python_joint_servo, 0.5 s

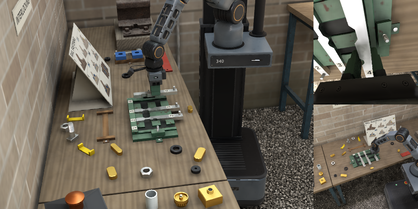R joints 45 47 94 0 39 35, 408 -348 66, 0 0 -100, -98 -18 0, 24. Torso joints 541. Base. Camera 1962 -240 874, -87 -6 -49, -4 100 -4
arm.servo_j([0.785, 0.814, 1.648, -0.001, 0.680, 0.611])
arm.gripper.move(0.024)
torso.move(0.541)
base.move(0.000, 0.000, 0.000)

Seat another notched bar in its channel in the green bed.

arm.servo_j([0.793, 0.891, 1.612, 0.005, 0.639, 0.597])
arm.gripper.move(0.000)
